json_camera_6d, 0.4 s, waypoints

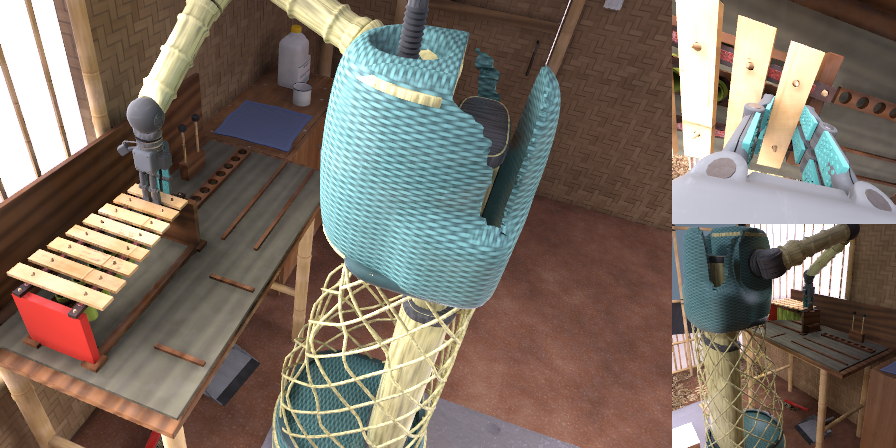R -484 -88 1391, -11 76 64, 34 -58 74, 35. Base. Camera 1084, 10 -76 -64
{"arm": {"position": [-0.484, -0.088, 1.391], "rotation": [-0.935, -0.296, 0.197, 0.339, -0.577, 0.743], "gripper": 0.035}, "base": [0.000, 0.000, 0.000]}

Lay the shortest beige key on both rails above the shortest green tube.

{"arm": {"position": [-0.484, -0.087, 1.392], "rotation": [-0.934, -0.298, 0.196, 0.339, -0.577, 0.743], "gripper": 0.050}, "base": [0.000, 0.000, 0.000]}
